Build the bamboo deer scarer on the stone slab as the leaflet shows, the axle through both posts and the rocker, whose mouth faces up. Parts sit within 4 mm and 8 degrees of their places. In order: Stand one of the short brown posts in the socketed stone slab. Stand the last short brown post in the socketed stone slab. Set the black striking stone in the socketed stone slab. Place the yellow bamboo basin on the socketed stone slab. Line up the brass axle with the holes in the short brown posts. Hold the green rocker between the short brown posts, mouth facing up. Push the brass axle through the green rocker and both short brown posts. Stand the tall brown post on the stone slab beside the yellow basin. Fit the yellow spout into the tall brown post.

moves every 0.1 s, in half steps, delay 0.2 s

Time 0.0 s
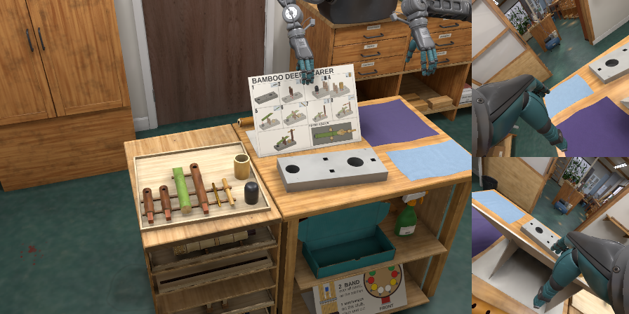C536 R564703661500600499528499404096t515488623i521606624m504606625r487607622e527594744 L668695658499600500473500596096t515512623i521394624m504394625r487393622e743665720

hold
R500488497496500499500 L500486500
R498472493489500497500e474520539 L500464500
R497454486480500495500e463532556 L500440500
R497440477474500492500e463536558 L500424500
R494432466470500491500e465540556 L499410499
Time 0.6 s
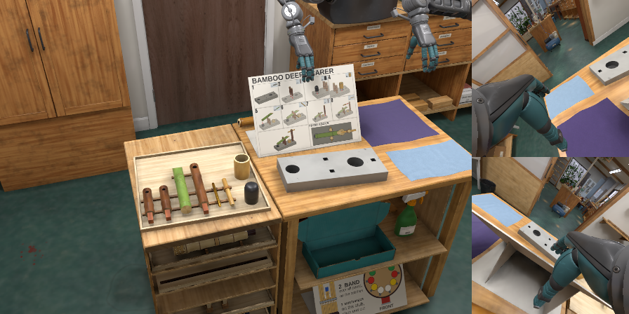C536 R564699660501600493528493404096t515488623i521606624m504606625r487607622e525596747 L668690658499600500473500596096t515512623i521394624m504394625r487393622e743663720

R495428459467500491500e461554549 L499404499e489446492
R494432458467500491500e455568540 L500408500e493430496
R495436459466500492500e451580530 L500416500e496426501
R495450462469500492500e452588520 L500434500e497432506
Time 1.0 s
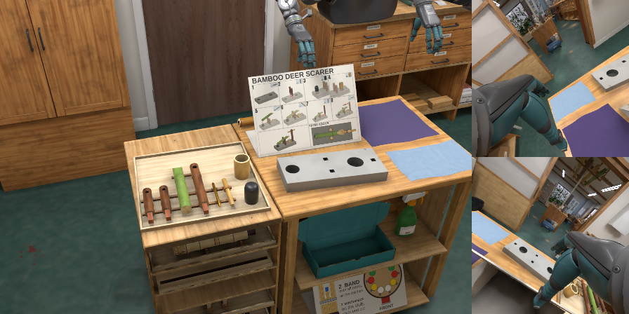C536 R563685652508596472527471408096t515488623i521606624m504606625r487607622e517604759 L668671657499600500473500596096t515512623i521394624m504394625r487393622e741654718

R494464469472500492500e458588512 L500450500e497448509
R495482479477500492500 L500468500
R498496487483500495500 L500486500
R500504494489502497500
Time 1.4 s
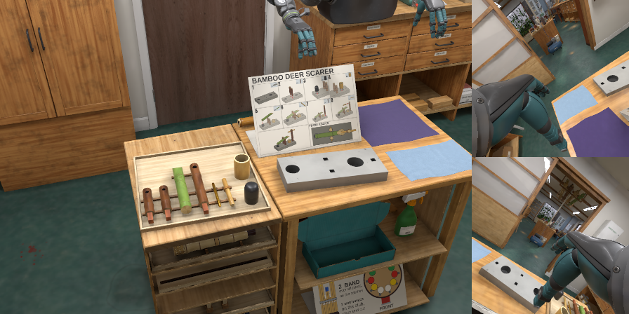C536 R562675644514587452524450417096t515488623i521606624m504606625r487607622e508622764 L668658657500600500473500596096t515512623i521394624m504394625r487393622e740640719

hold
hold
R499500499
hold
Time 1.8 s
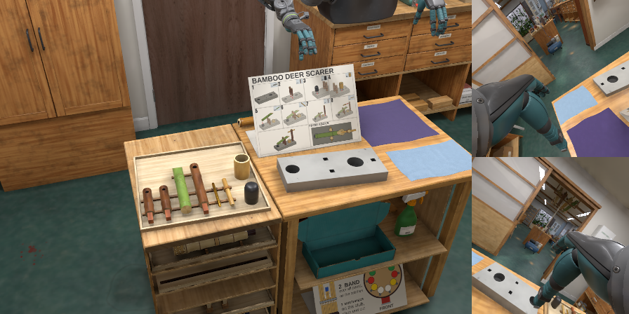C536 R562675643515583447523444420096t515488623i521606624m504606625r487607622e504632764 L668657657500600500473500596096t515512623i521394624m504394625r487393622e740639719

B500498501
B500491503
B500481506
B500472510
B500463513
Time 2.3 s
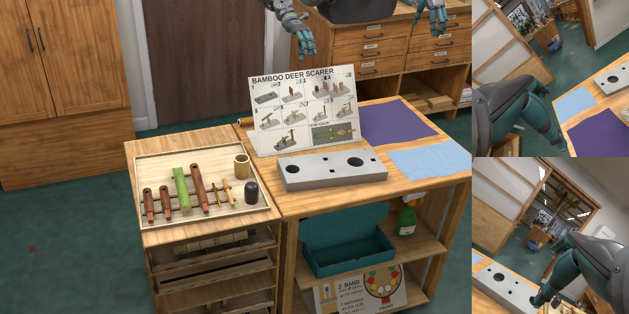C536 R561676642515583447523445420096t515488623i521606624m504606625r487607622e503632763 L667657657500600500472500596096t515512623i521394624m504394625r487393622e739639719

B499455516
B498448519
B498442521
B497437523
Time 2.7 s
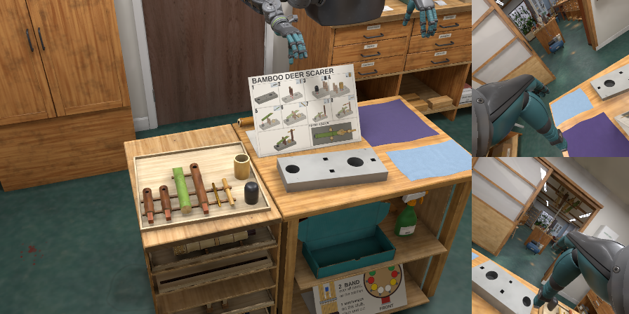C536 R551675634517583447526445421096t515488623i521606624m504606625r487607622e489632755 L656657654500600500468500595096t515512623i521394624m504394625r487393622e727639718

B495433524
B494430525
B493429525
B491429525
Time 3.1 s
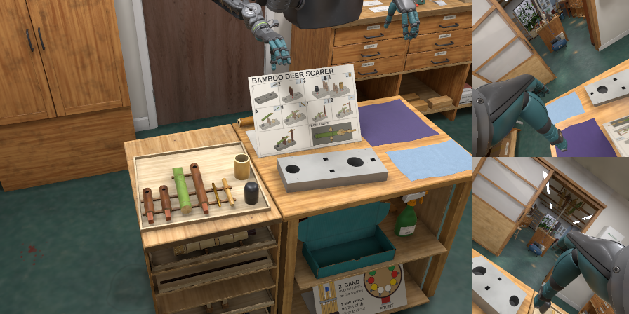C536 R534675622521583449532445423096t515488623i521606624m504606625r487607622e466632739 L638657649499600500462500592096t515512623i521394624m504394625r487393622e706639718

B490431525
B490433525
B489437523
B488442521
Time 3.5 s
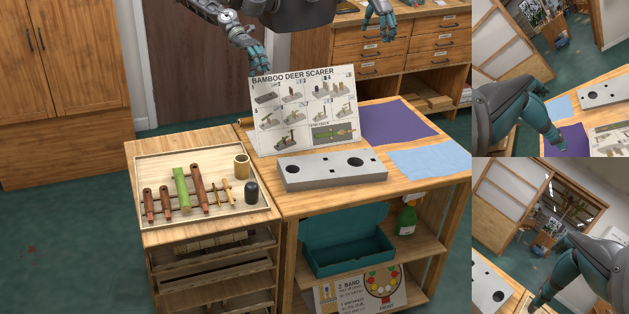C536 R516675609525583450537445426096t515488623i521606624m504606625r487607622e440632720 L617658644499600500455500589096t515512623i521394624m504394625r487393622e680639718

B489449519
L501500501 B490456516
B491464513
B492472511
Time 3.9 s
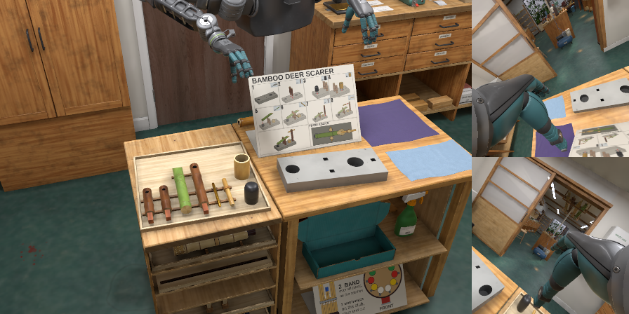C536 R502675600528583452542445428096t515488623i521606624m504606625r487607622e418632705 L601658641499600500450500587096t515512623i521394624m504394625r487393622e658639718

B495480508
B498489504
hold
hold
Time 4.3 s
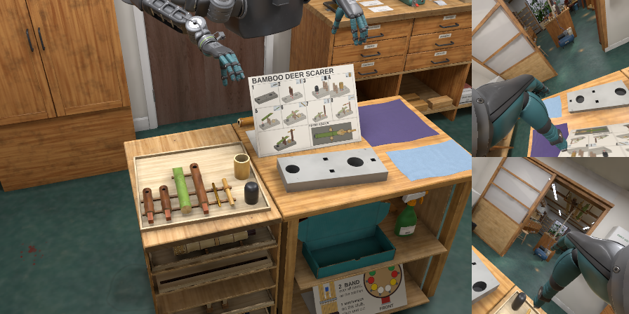C536 R496675596529583453544445429096t515488623i521606624m504606625r487607622e407632697 L593658639500600500447500585096t515512623i521394624m504394625r487393622e647639718

hold
hold
hold
hold
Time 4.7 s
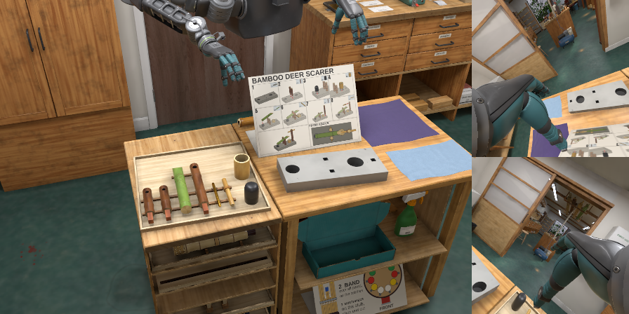C536 R496675596529583453544445429096t515488623i521606624m504606625r487607622e407632697 L594657639500600500447500585096t515512623i521394624m504394625r487393622e646639718

hold
hold
R504486484501508499500t500511501i500489501m500488500r500488500
R508472466503516494500
R506472453504524493500t500514501i500487500m500488500r500489500
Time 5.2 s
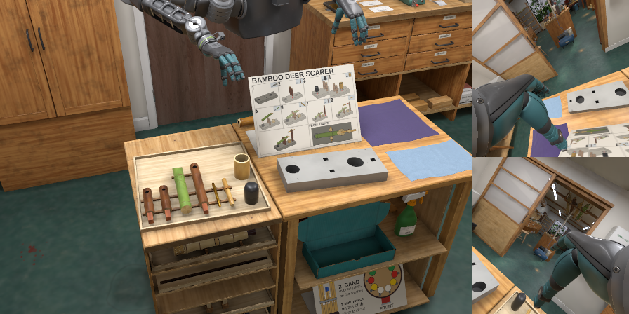C536 R496675595529583453544445429096t515488623i521606624m504606625r487607622e407632697 L594657639500600500447500585096t515512623i521394624m504394625r487393622e646639718

R502482449506530491500t500512500i500489500m500488500r500488500
R498496451506534489500t500512500i500488500m500488500r500488500
R492508453506536489500t500512500i500488500m500488500r500489500
R488520458506536489500t500511500i500488500m500488500r500488500
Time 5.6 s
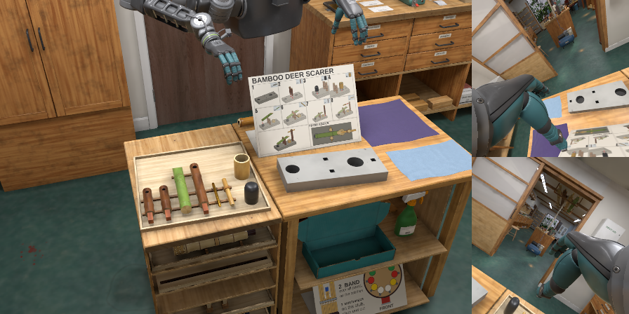C536 R497671587525584451529445422072t515504625i521590625m504591625r488592622e408635688 L593657639500600500447500585096t515512623i521394624m504394625r487393622e646639718

R485528461506536489500t500499500i500499500m500499500r500494500
R483536463506536489500t501511498i500494499m500497499r500494500
R478540465507536490500t500503500i500497500m500496500
R475546465507536490500t500504500m500495500
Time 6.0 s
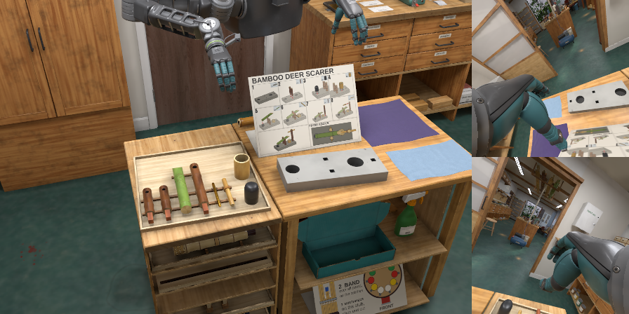C536 R494674577520584449503448415046t515516625i521576625m504577625r488577622e410642677 L593657639500600500447500585096t515512623i521394624m504394625r487393622e646639718

R474550466507536490500t500506500i500496500m500498500
R470554468507536490500t501523494i500487497m500495498
R467554468507536490500t500506499i500496499m500497499
R464558468507538490500t499493501i500505501m500500501
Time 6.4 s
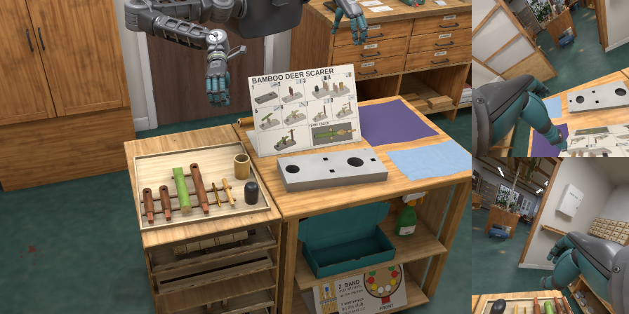C536 R489684570513585449476453415038t515521624i521573625m504574625r488574622e414647668 L593657639500600500447500585096t515512623i521394624m504394625r487393622e646639718

R463562469506538489500t499486503
R457564469506536489500i500505501m500502501
R451566470507536490500
R449568470507536490500
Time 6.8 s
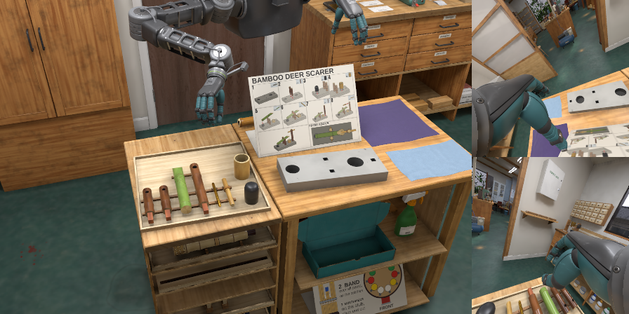C536 R482696563507587451451460423034t515523624i521572625m504573625r488574622e418653661 L594657639500600500447500585096t515512623i521394624m504394625r487393622e646639718

R446570470507536490500
R439574468507536490500
R434574467507536490500
R429574467507534490500
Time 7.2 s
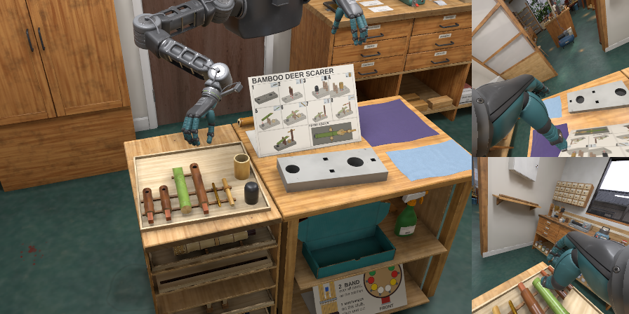C536 R470711557501589454429469437038t515521624i521573625m504573625r488574622e422658656 L594657639500600500447500585096t515512623i521394624m504394625r487393622e646639718

R426572467504532490500
R422570469504530490500
R419566471506528491500
R416560471504524493500
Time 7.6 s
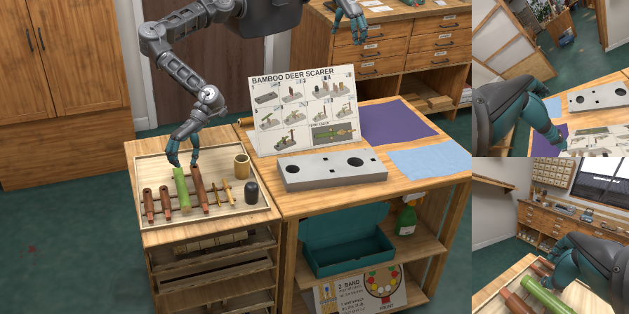C536 R455727550497591459413477455038t515521624i521573625m504573625r488574622e427664652 L594657639500600500447500585096t515512623i521394624m504394625r487393622e646639718

R415556470503522494500e524520484
R419550474504518496500
R430544477503514497500
R455542486501508499500
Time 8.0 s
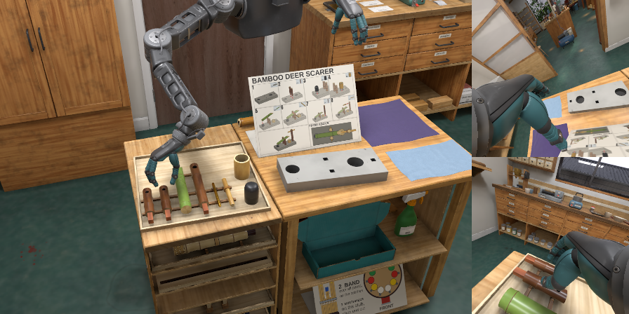C536 R437740544495593462406484472038t515521624i521573625m504573625r488574622e432669649 L593657639500600500447500585096t515512623i521394624m504394625r487393622e646639718

R477536495499504499500
R491522497
R496508499500500500500
hold
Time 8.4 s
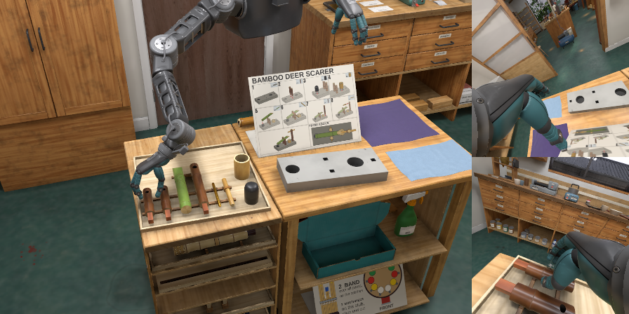C536 R427749541495593464403486478038t515521624i521573625m504573625r488574622e436674647 L594657639500600500447500585096t515512623i521394624m504394625r487393622e646639718

R501500499
hold
hold
hold
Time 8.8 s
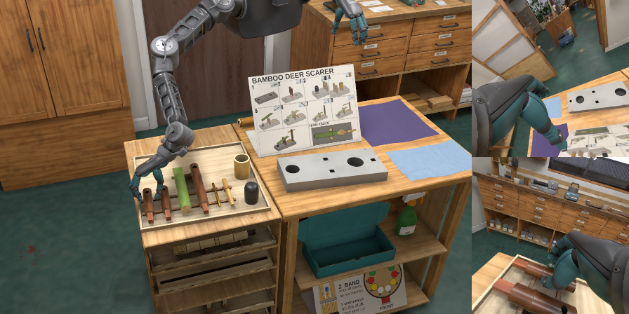C536 R426750541495593464403486478038t515521624i521573625m504573625r488574622e437674646 L593657639500600500447500585096t515512623i521394624m504394625r487393622e646639718

R499508504500500503500
R499516507
R500522506500500503500
R497520503
R497520500
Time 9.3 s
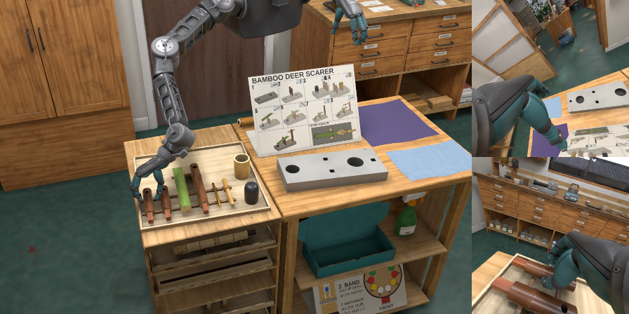C536 R426752541494593464404485478038t515521624i521573625m504573625r488574622e437675646 L593657639500600500447500585096t515512623i521394624m504394625r487393622e646639718

R497518500
hold
hold
hold
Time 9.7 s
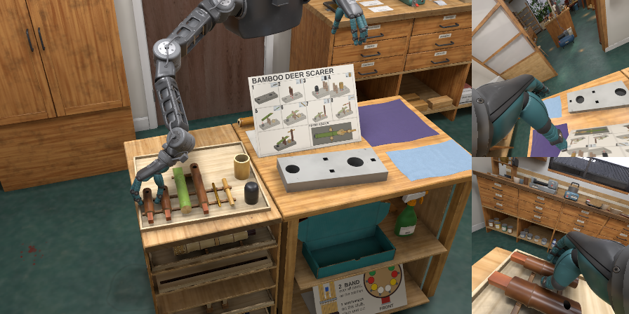C536 R426756541493593464404484478038t515521624i521573625m504573625r488574622e439677646 L593657639500600500447500585096t515512623i521394624m504394625r487393622e646639718

Rt500506500i500495500m500495500r500495500
hold
Ri500495500m500495500r500494500
Rt500504500i500494500m500494500r500494500
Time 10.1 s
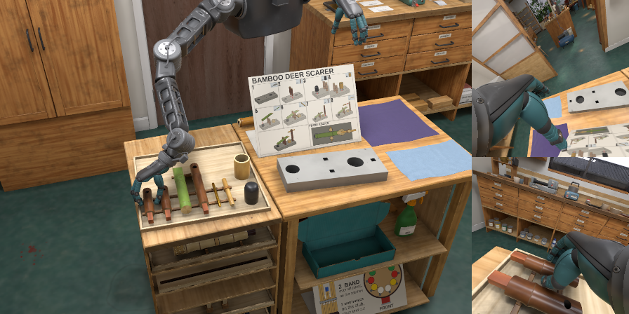C536 R426756542493593464404484478033t515523624i521571626m504571626r488572622e439677646 L593657639500600500447500585096t515512623i521394624m504394625r487393622e646639718

Rt500499500i500494500m500494500r500494500
Rt500503499i500498499m500499499r500495500
Rt501511497i500497498m500499498r500498499
Rt502519495i500494498m500498498r500497499
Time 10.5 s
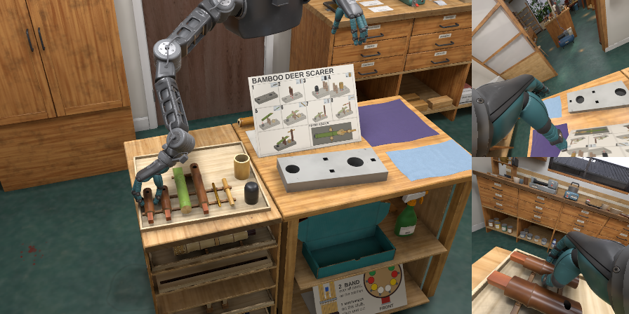C536 R426756541493593464404484478027t515524625i521566626m504566626r487565622e439677646 L593657639500600500447500585096t515512623i521394624m504394625r487393622e646639718

R500492500t501519495i500492498m500496499
R500472500t501516496
R500450500499498501500i499490498m500495499
R503432500500496503500
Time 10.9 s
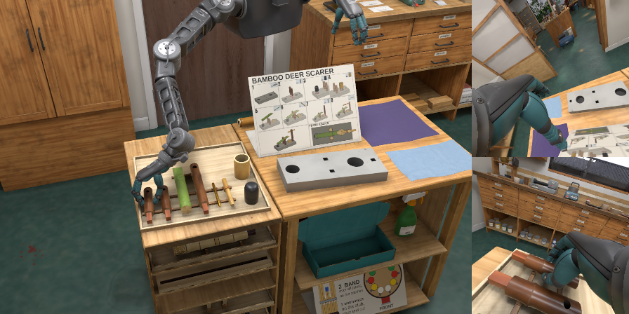C536 R426755542493593464404484478024t516528624i521567625m504567625r487566622e439677646 L594657639500600500447500585096t515512623i521394624m504394625r487393622e646639718

R509434503499492507500
R518450504496484516500
R531468508495476523500
R540478511496474524500
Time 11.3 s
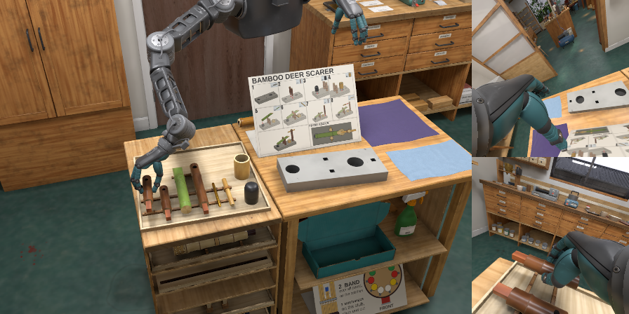C536 R427742542491592462406480474024t516527624i521566626m504567625r487565622e433671648 L593657639500600500447500585096t515512623i521394624m504394625r487393622e646639718

R547478512496476524500t499516495i500491497
R551476513495476526500
R557476513495474526500
R558478515496474524500
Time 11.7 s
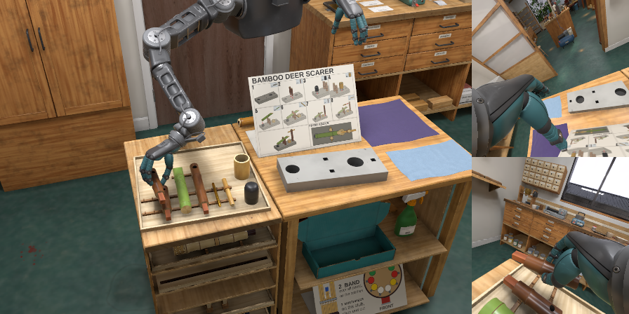C536 R436736544482588457417463458024t516527624i521566625m504567625r487565622e430668651 L593657639500600500447500585096t515512623i521394624m504394625r487393622e646639718

R558478515496478521500
R554480513496480521500
R545484511497482517500
R534488508497486511500
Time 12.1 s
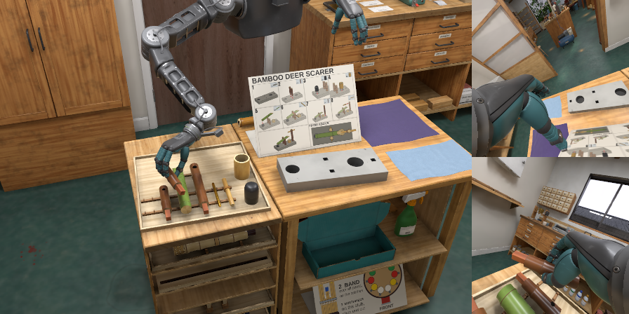C536 R448731547475583451433448447024t516527624i521566625m504566625r487565622e428667652 L593657639500600500447500585096t515512623i521394624m504394625r487393622e646639718

R520492505499492507500
R510496501
R503500500t498516496m501496498r501496499
R500500500
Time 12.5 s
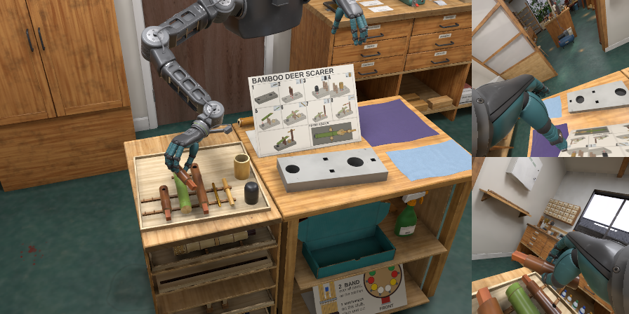C536 R454729548473580447442442442024t516527624i521566625m504566625r487565622e428667652 L593657639500600500447500585096t515512623i521394624m504394625r487393622e646639718

hold
R501488501499496504500
R507464501497490509500
R516446504497484514500
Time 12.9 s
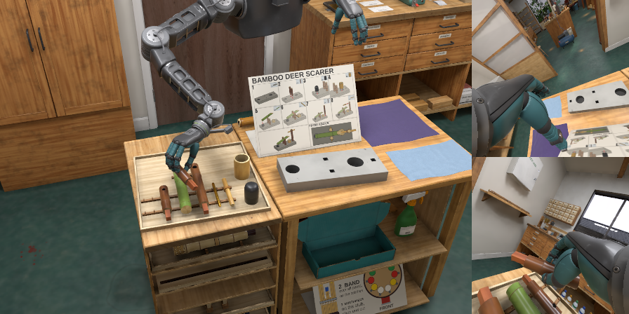C536 R454729548473580447443442442024t515527624i521565625m504566625r488565622e428667652 L593657639500600500447500585096t515512623i521394624m504394625r487393622e646639718

R530440507496478521500
R544444512496476524500
R555452515495474526500
R562462516495472526500
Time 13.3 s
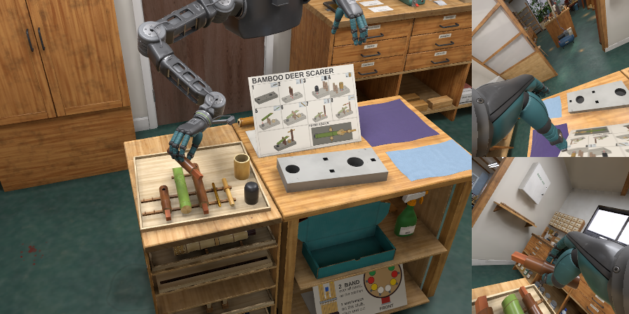C536 R459718549470575442458435437024t515527624i521565625m504566625r488565622e425664654 L593657639500600500447500585096t515512623i521394624m504394625r487393622e646639718

R567472517496472527500
R570478517496472527500
R574482519495472526500
R577488519495472526500t500517495i500493498e510504490
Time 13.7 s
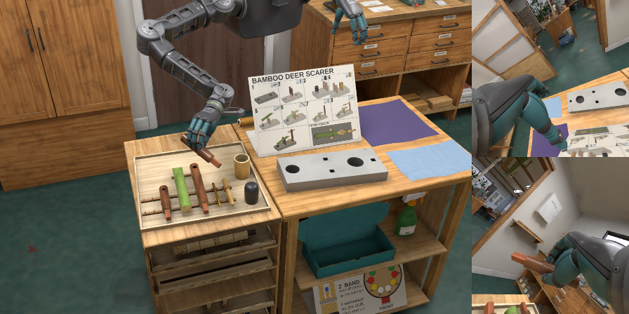C536 R472710553468568433485427433024t515527624i521565625m504566625r488565622e424662655 L593657639500600500447500585096t515512623i521394624m504394625r487393622e646639718

R578492520495472526500e511504489
R579492519493472527500
R578498520496472527500
R579502522496472527500
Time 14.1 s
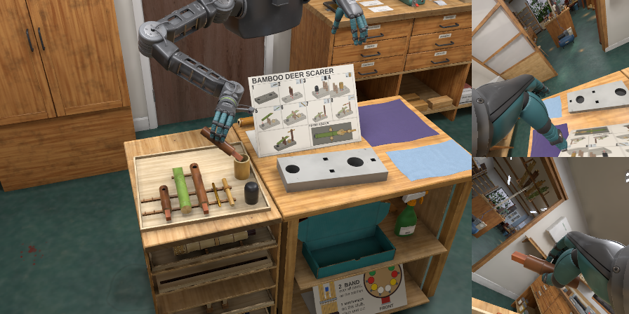C536 R490707557471558423516424437024t515527624i521566625m504566625r488565622e427664653 L593657639500600500447500585096t515512623i521394624m504394625r487393622e646639718

R581502520496472527500
R581504520495470526500
R581504520495470526500
R581506520496472527500
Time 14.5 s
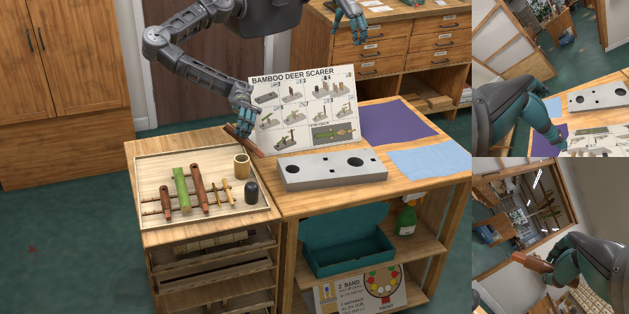C536 R506707560476551417540428444024t515527624i521566625m504566625r488565622e429667651 L593657639500600500447500585096t515512623i521394624m504394625r487393622e646639718

R582508519496472527500
R582510519495472526500e527512481
R581510520495472526500e527508481
R579510519496472527500e527506481
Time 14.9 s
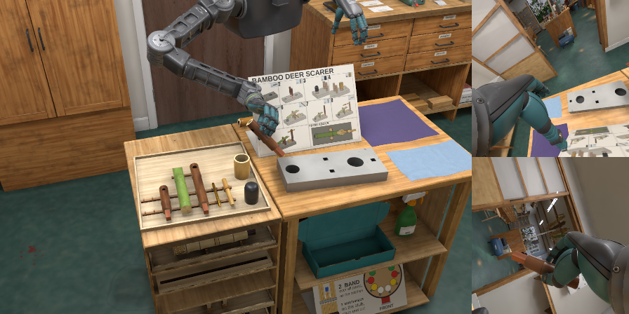C536 R523709564484544412564437457024t515527624i521566625m504566625r488565622e433670648 L594657639500600500447500585096t515512623i521394624m504394625r487393622e646639718

R579514519496472527500
R579516519496472527500
R578516520495472526500
R577516519495472526500
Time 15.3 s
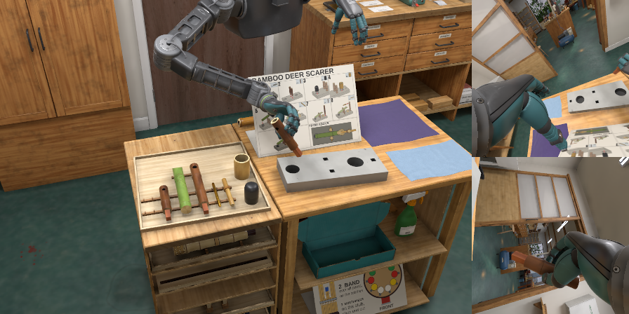C536 R541711568494539408583450474024t515527624i521566625m504566625r488565622e440672644 L593658639500600500447500585096t515512623i521394624m504394625r487393622e646639718

R574516519496472527500
R572518517496472527500
R571520516496470527500e538492478
R568518516496470527500
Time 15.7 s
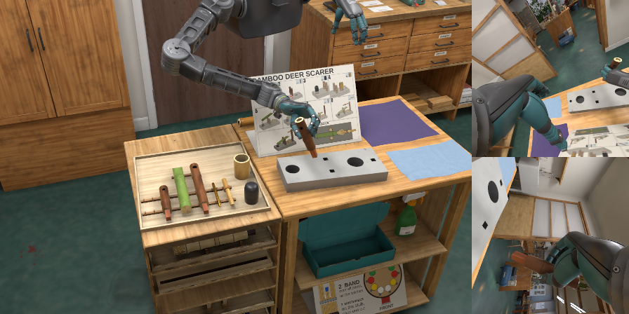C536 R557715572506535407594467494024t515527624i521566625m504566625r488565622e447674640 L593657639500600500447500585096t515512623i521394624m504394625r487393622e646639718

R565518516496472527500
R561522515496472527500
R554522513496472527500
R541522509496474524500
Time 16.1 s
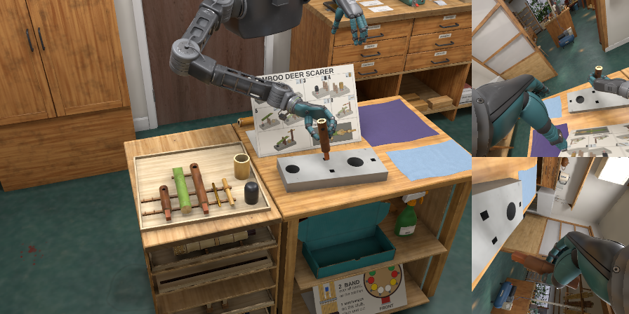C536 R572719576519535408598487515024t515527624i521566625m504566625r488565622e455673636 L593657639500600500447500585096t515512623i521394624m504394625r487393622e646639718

R528526505497478523500
R514534503499484516500
R507538501500492508500m500497499r500496498
R501534501
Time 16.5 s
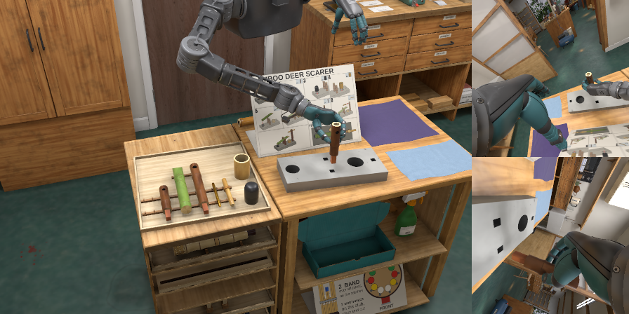C536 R580724578528536411595504532024t515527624i521566625m504566625r488565622e463669632 L593657639500600500447500585096t515512623i521394624m504394625r487393622e646639718

R500518500
hold
hold
hold
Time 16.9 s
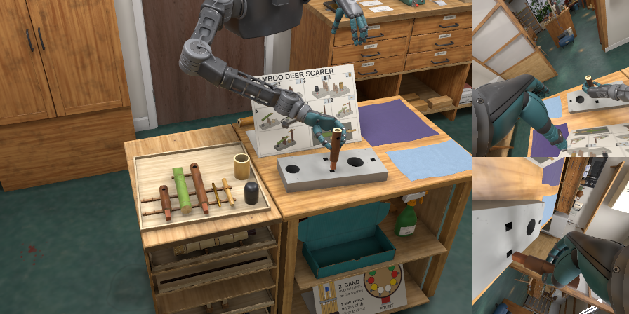C536 R581730578529537412594506534024t515527624i521566625m504567625r487565621e465672632 L594657639500600500447500585096t515512623i521394624m504394625r487393622e646639718

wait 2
R500502500
R500506500503502500500
R500506500504502501500
R500506500
R500508497
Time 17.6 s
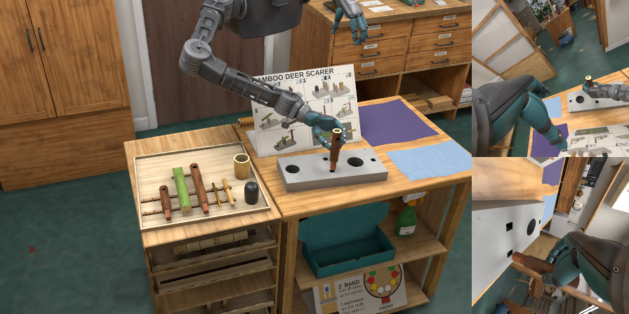C536 R581730578529538412594506533024t515527624i521566625m504567625r487565621e465672632 L593657639500600500447500585096t515512623i521394624m504394625r487393622e646639718

R500512500
R500512500
R500510500
R500510500
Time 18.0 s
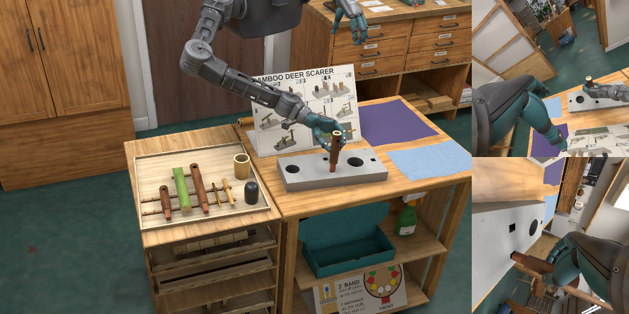C536 R581732578528539412594506533024t515527624i521566625m504567625r487565621e465673632 L593657639500600500447500585096t515512623i521394624m504394625r487393622e646639718

R500512500
R500512500
R500510500
R500510500
